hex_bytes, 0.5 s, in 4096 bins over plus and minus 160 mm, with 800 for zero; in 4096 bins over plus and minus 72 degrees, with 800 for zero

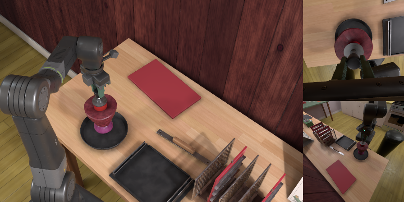R -195 1149 935, 0 100 0, 69 0 -72, 28. Base. Camera 1420, 0 79 61, 100 0 0

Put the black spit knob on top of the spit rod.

80280085F800800800FFF800800800
